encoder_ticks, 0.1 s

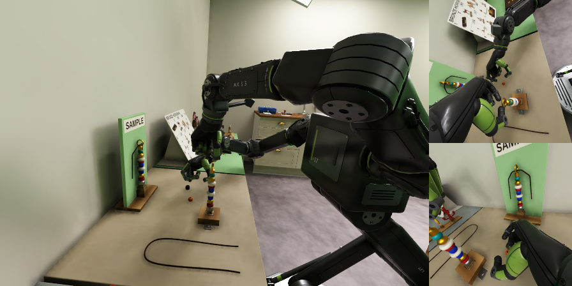R joints 42 44 -43 109 67 -49 56, 509 -69 76, -8 77 -63, 99 10 0, 25, tips 16 19 107, 16 75 108, 6 44 74, -10 40 66, -22 39 60. L joints 123 22 -111 89 123 -64 -10, 466 33 196, -10 27 -96, -36 89 29, 4, tips 17 -33 107, 18 -61 108, 7 -43 74, -10 -40 66, -22 -39 59. Torso joints 296. Base. Camera 494 584 408, -5 -96 -26, -100 4 6
2528,2544,1564,3283,2813,1493,2691,25,16,19,107,16,75,108,6,44,74,-10,40,66,-22,39,60,3446,2303,789,3059,3451,1314,1940,4,17,-33,107,18,-61,108,7,-43,74,-10,-40,66,-22,-39,59,296,0,0,2048

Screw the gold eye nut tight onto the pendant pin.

2528,2544,1564,3283,2813,1493,2690,25,16,19,107,16,75,108,6,44,74,-10,40,66,-22,39,60,3543,2278,682,3128,3401,1392,2334,4,17,-33,107,18,-61,107,7,-44,74,-10,-40,65,-21,-39,59,296,0,0,2048
